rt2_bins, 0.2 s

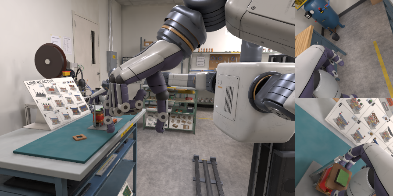R 681 -356 964, 0 -4 -100, 96 -29 1, 51, tips 15 11 125, 24 76 126, 6 77 126, -10 41 60, -22 40 54. L 470 370 1124, 0 0 -100, -100 0 0, 45, tips 15 -6 124, 15 -88 126, 7 -44 74, -10 -40 66, -21 -39 60. Base. Camera 470 664 1223, -6 -98 -18, -100 6 2

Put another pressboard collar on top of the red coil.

0 128 128 128 128 128 128 113 127 121 128 128 132 129 128 132 128 128 128 128 128 128 128 128 128 128 128 128 128 136 128 128 128 128 128 128 128 128 128 128 128 128 128 128 128 128 128 128
